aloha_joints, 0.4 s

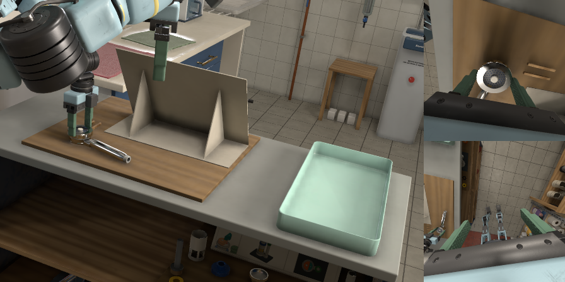R joints 120 23 -74 78 -77 115 -120, 481 -130 447, 0 0 -100, 0 -100 0, 110. L joints 49 93 -69 128 71 -63 -165, 263 431 54, 0 -1 -100, 42 91 -1, 72. Torso joints 499. Base. Camera 483 -1146 754, 10 91 -40, 99 -5 13
[0.850, 1.616, -1.199, 2.226, 1.243, -1.101, -2.886, 0.66, 2.097, 0.400, -1.292, 1.364, -1.347, 2.010, -2.087, 1.00, 0.499, 0.000, 0.000, 0.000]

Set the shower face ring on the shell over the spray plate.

[0.844, 1.622, -1.187, 2.227, 1.256, -1.101, -2.495, 0.77, 2.096, 0.400, -1.293, 1.364, -1.347, 2.009, -2.087, 1.00, 0.499, 0.000, 0.000, 0.000]
